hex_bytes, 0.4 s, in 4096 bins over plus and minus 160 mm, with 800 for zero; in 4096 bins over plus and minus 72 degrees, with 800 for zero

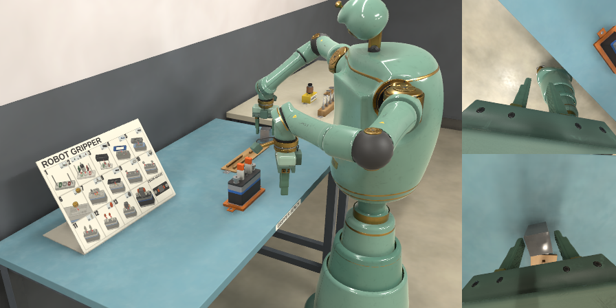R 140 803 2021, 0 100 1, 96 0 -26, 60. L 139 661 1228, -1 100 0, 1 0 100, 32. Base. Camera 845, -1 41 91, 100 2 0

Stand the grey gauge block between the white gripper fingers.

803802804800800800CA7800800800800800800B4E800800800
